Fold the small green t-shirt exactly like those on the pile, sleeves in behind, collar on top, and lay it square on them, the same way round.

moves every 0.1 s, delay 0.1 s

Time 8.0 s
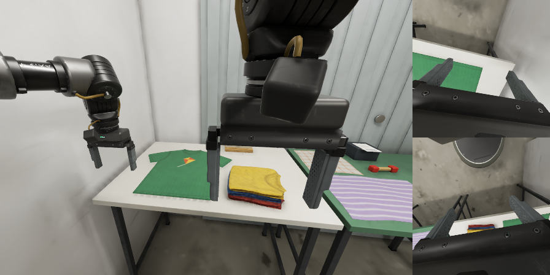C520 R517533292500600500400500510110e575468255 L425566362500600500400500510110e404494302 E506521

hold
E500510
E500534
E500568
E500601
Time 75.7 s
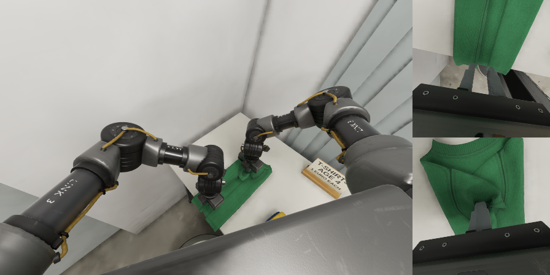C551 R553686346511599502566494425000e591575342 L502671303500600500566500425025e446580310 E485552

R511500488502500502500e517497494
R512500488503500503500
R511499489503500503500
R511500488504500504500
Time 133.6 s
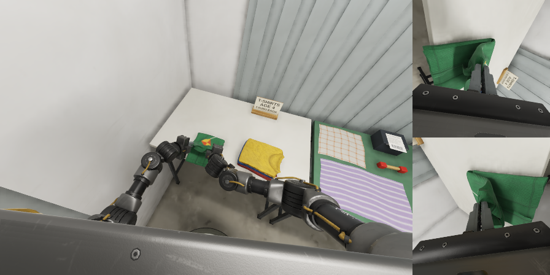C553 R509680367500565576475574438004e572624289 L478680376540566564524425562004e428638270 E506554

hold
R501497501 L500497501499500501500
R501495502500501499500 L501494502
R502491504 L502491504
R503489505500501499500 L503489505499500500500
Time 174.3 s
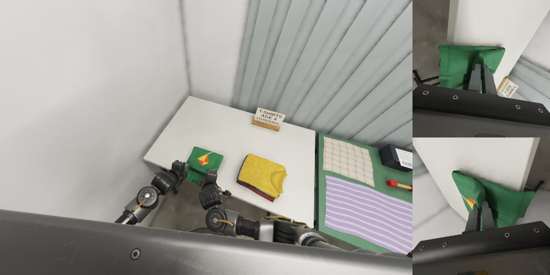C553 R502690338499566575483574435006e563638262 L473690347532566567517426565005e413639246 E506554

R498503497504503499500 L498503497504503499500
R498504497505504499500 L497504497505504498500
R498505496505504498500 L498505497505504498500
R499505496506504498500 L498505497506503498500
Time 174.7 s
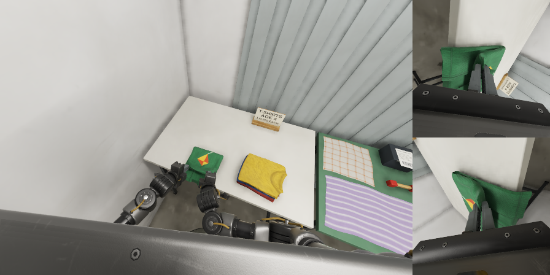C553 R502691337502562578481577439006e559638260 L473691346536563569519423561005e411639245 E506554

R499505496506503498500 L499505496506502498500
R499505496506502498500 L499505496506502498500
R499504497505501498500 L499504497505501499500
R499502498504501498500 L498503498504501499500
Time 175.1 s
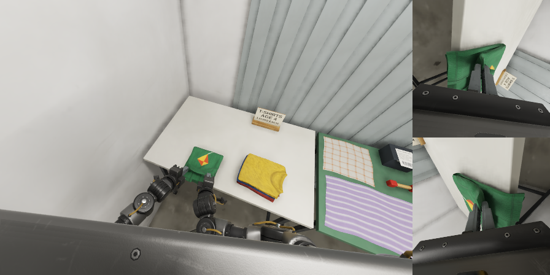C553 R501693335507555583481583447006e552638258 L472693344541556572519417553005e409638243 E506554

R500501498
R500501499501500500500
hold
hold
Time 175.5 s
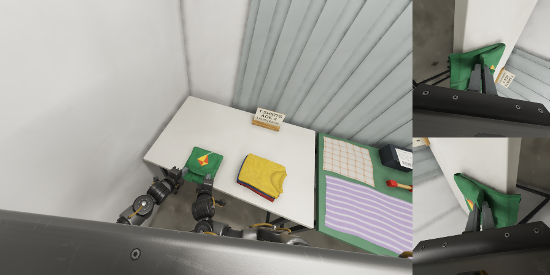C553 R501694335509552585482585450006e550638257 L472694344542553574518415550005e409638242 E506554

L500500500
R500499500500500500510 L500500500500500500510
L500500500500500500503
R501499501500500500508 L500499500500500500512
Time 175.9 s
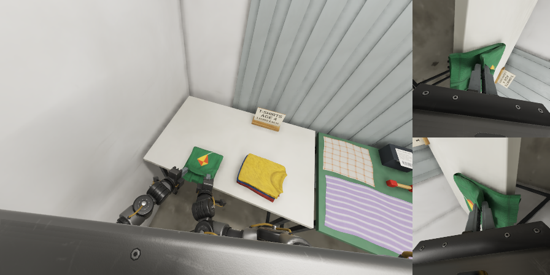C553 R501694335508552585482585450009e550638257 L472694344542553574518416550005e409638242 E506554

L501499501
R500498501500500500506 L501498501500500500516
L501498501
R500497501500500500503 L500498500500500500503
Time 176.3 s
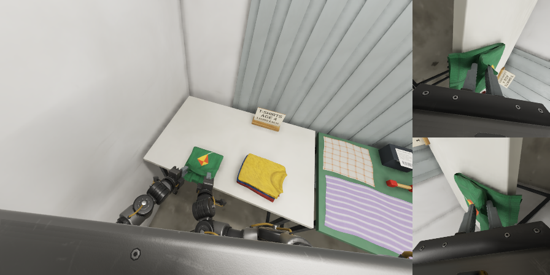C553 R501694335509552585482585450023e550638257 L472694344542553574518416550022e409638242 E506554

L500498500
hold
hold
hold
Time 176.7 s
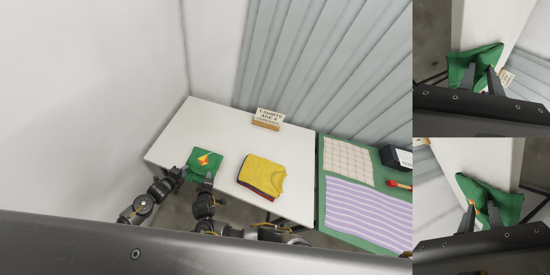C553 R501693335509552585482585450026e551638257 L472693344542553574518416550025e409638242 E506554

R500499500
R500499500500500500503 L500499500500500500503
R499499498 L499499499
R499499495 L498498496
R498498495e501499504 L498499495
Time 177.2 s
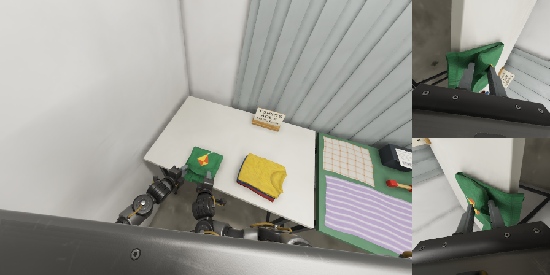C553 R501693335509552585482585450029e551638257 L472693344542553574518416550028e408638242 E506554

R498499497e504496517
Re506493527 L500500499
Re506491529
Re505490529
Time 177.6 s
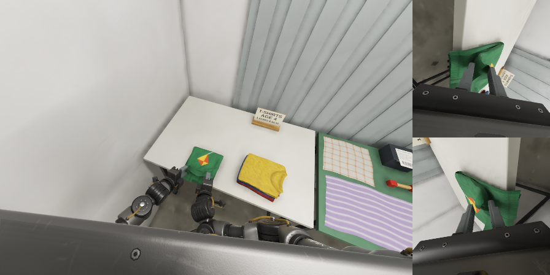C553 R500692334508552585482585450029e552636263 L471692343542553574518415550028e408638241 E506554

Re503488529
Re502487529
Re501486529
Re500485529
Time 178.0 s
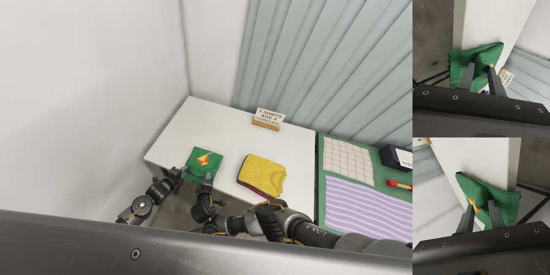C553 R501692334508552585482585450029e553632274 L471692343542553574518416550028e408638241 E506554

Re500484528
Re500484526
Re500484524
Re501484523
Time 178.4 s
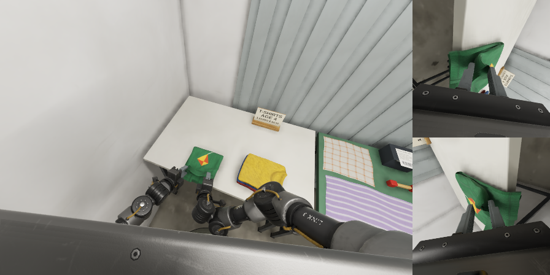C553 R501692334509552585482585450029e552626285 L471692343542553574518416550028e408638241 E506554

R500500500e502485520
Re502486518
Re502487516
Re502488514
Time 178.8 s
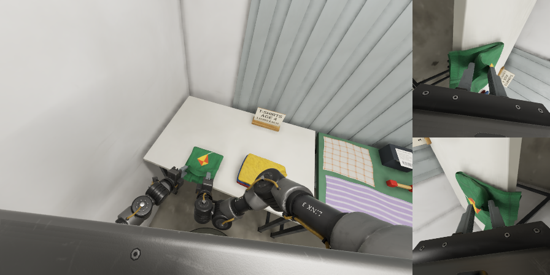C553 R501693334509552585482585450029e552620294 L471692343542553574518416550028e408638241 E506554

Re502489513
Re502491511
Re502492509
hold
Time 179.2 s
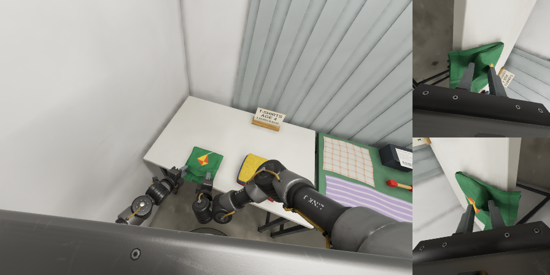C553 R501692334509552585482585450029e552615299 L471692343542553574518416550028e408638241 E506554

Re500493506
hold
R499498498500500500503 L499499498501500500503
R498498492 L497498493
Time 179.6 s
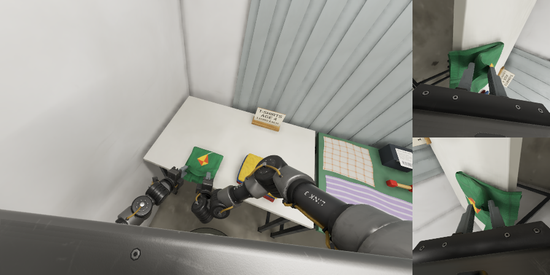C553 R501692334508552585482585450029e552612302 L471692343542553574518415550028e408638241 E506554

R496497488 L496497488500500500500
R494497486 L495496487
R494497486 L495497487
R494497486 L495497488
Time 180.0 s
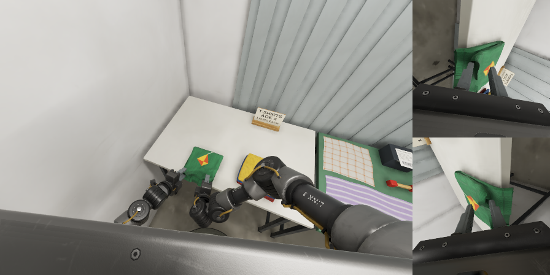C553 R499691329508552585482585450032e551613301 L470691338542553574518415550031e406637238 E506554

R495497486 L495497488
R495497486 L495497487
R495496486 L495496487
R494496486 L495496487
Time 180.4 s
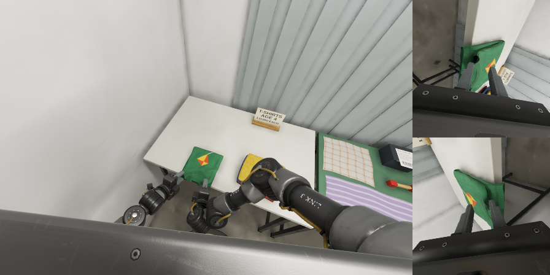C553 R497690323508552585482585450032e549613300 L467690333542553574518415550031e403635233 E506554

R495496488 L496496488
R496497490 L497497490
R497498493 L498497494
L498499497
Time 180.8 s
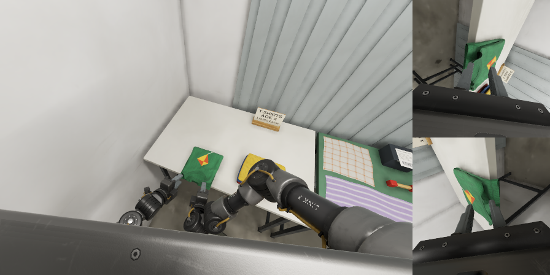C553 R495689318508552585482585450032e547614299 L466688329542553574518415550031e401634229 E506554

hold
hold
hold
L501500501
R501499501 L501500502 B499500500
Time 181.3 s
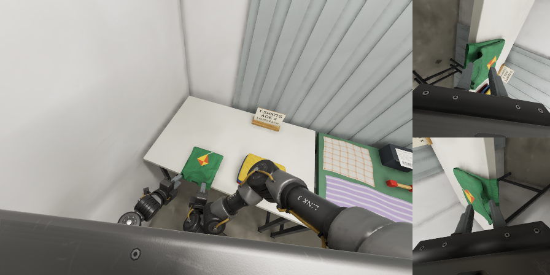C553 R495688318509552585482585450032e546614298 L466688328542553574518415550031e400633228 E506554

R502499503 L502500503 B497500501
R502500504 L501500504 B496500502
R501500505 L501500505 B494500504
R501500507 L501500507 B493500504
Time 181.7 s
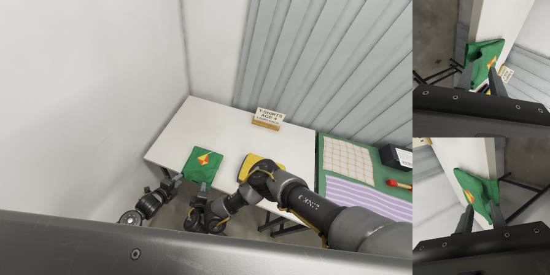C553 R495688319508552585482585450032e547614299 L466688330542553574518415550031e401634229 E506554

R502500509 L502500509 B492500505
R503500510500501500500 L503499510 B491500506
R504500512 L504500512500501500500 B489500507
R504499512500501500500 L505500513 B488500507
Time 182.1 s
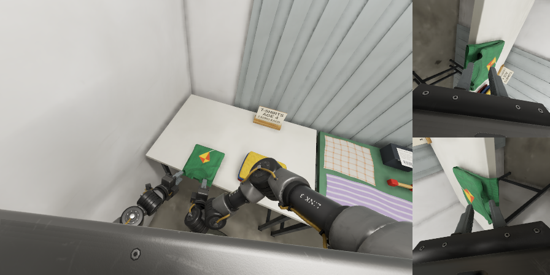C553 R496689323509552585482585450032e548613300 L467688333542553574518415550031e402634232 E506554

R505499513500501500500 L506499514500501500500 B487500507
R506499514 L507499515500501500500 B486500507
R507500516500501500500 L507499517500502500500 B485500508
R507500516500502500500 L507500518 B484500508
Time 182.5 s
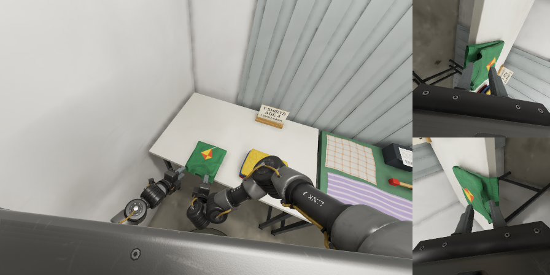C553 R498688329510552585481585450032e551612302 L469688340543553573519415549031e403636239 E506554

R506500516 L507500518500501500500 B483500508
R507500516500501500500 L508500518500501500500 B483500509
R508500517500501500500 L508500518500502500500 B483500509
R508500518500502500500 L508500519 B483500509
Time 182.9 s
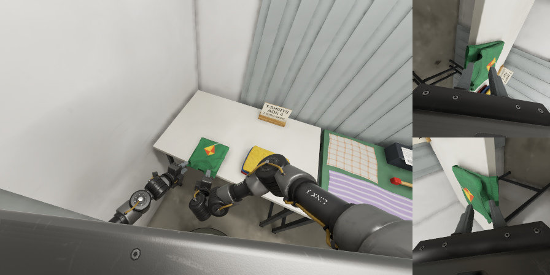C553 R501688336512552584480585451032e554612303 L472688348544552573520415549031e406637246 E506554

R509500519 L509500520500502500500 B482500508
R509499518500502500500 L510500520500502500500 B482500509
R509499517 L510499519500502500500 B483500509
R508500516500502501500 L510499518 B483500509
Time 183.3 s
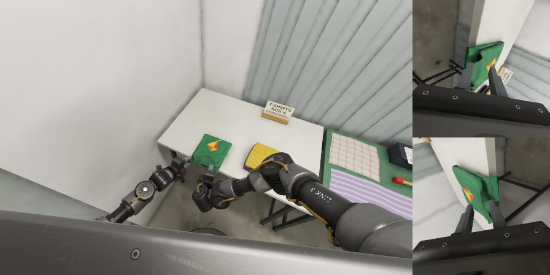C553 R504688343515552584479585451032e557611304 L476688356547552571521415548031e409638254 E506554

R509500517 L509500518500502500500 B483500508
R509500516500502500500 L510500517 B484500508
R509499515 L510499516500502500500 B485500507
R508500513500501500500 L509499515 B486500507
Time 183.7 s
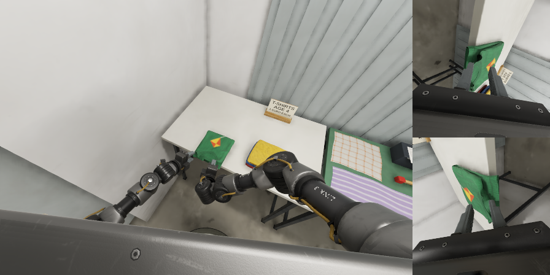C553 R508688350517552584477585452032e559611305 L480688363548552570522415548031e412638262 E506554

R509500513500501500500 L508500515500502500500 B486500506
R508500512500502500500 L508500513 B487500506
R508500511 L508499512500501500500 B489500505
R507500510500501500500 L508500511499501501500 B490500505
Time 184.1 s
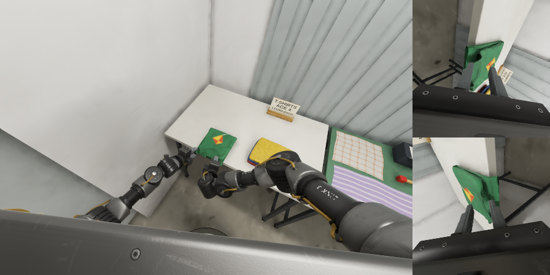C553 R511688355518552583476585452032e561610305 L483688369550552569523415547031e415637268 E506554

R506500509500501500500 L507500510 B492500503
R506500507 L506501508500501500500 B493500503
R505500505500501500500 L506500506 B494500502
R504500504 L504500505500501500500 B495500502
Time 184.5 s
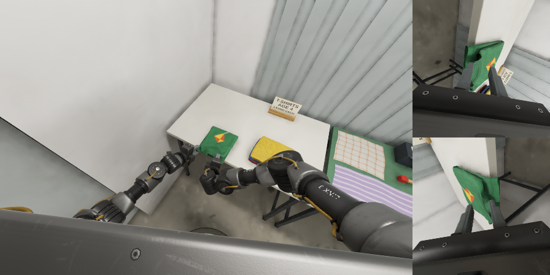C553 R514688359519552583476585452032e562610305 L486688372550553568524415547031e418636272 E506554

R502500502 L504499503500501500500 B497500501
R502500501 L502500502
R502500501500501500500 L503501501500501500500
hold
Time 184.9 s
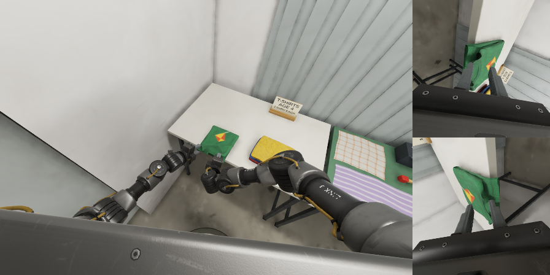C553 R515688360520552583476585453032e563610305 L487688374551553568525415547031e419636274 E506554

R502500499 L502500500
R501500499 L501499499
hold
hold
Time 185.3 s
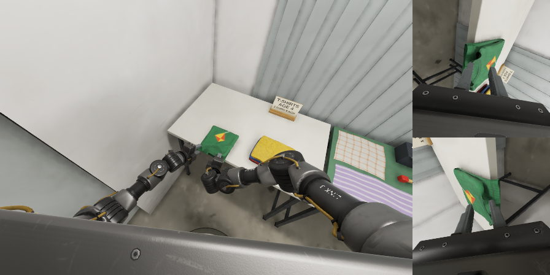C553 R515688360520552583475585453032e563610305 L488688374552553568525415547031e420636274 E506554

R499500500 L498500500
hold
hold
hold
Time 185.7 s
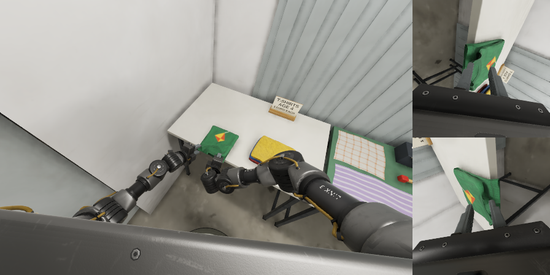C553 R515688360521552583475585453032e563610305 L487688374552553568525415547031e419636274 E506554

hold
Re502506495
Re503511490
Re502514486
Re500515485
